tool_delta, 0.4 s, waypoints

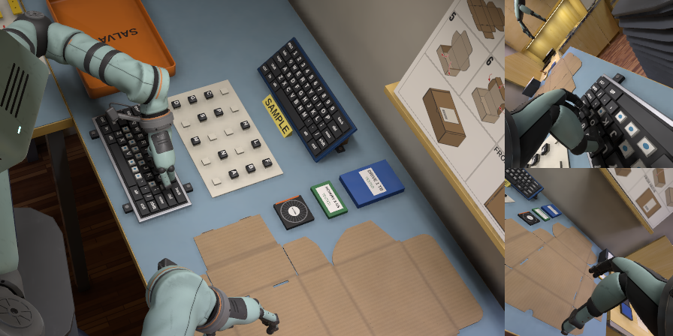R 61 1190 570, 0 100 0, 97 0 26, 81, tips 13 -10 103, 18 89 104, 3 90 105. L -84 1379 987, 1 100 0, -43 0 90, 12, tips 15 -21 90, 15 -55 92, 6 -37 57. Base. Camera 1393, 6 80 60, 100 -7 0

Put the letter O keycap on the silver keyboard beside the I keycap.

R500500500 L474517481500500500502t499500501i499498499m500500503 B500500500
